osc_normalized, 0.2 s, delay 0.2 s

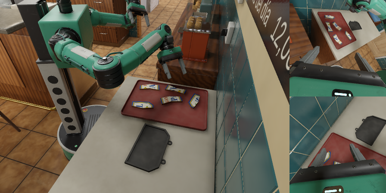R 620 -411 216, 28 -67 -69, -94 -34 -6, 72. L 474 39 309, 21 -75 -63, -81 -49 32, 110. Camera 423 -1145 702, 5 77 -64, 100 -7 -1

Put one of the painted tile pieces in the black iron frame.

[0.197, 0.060, -0.180, 0.097, 0.021, -0.329, -0.31, -0.001, -0.003, 0.001, 0.000, 0.000, -0.001, -1.00]
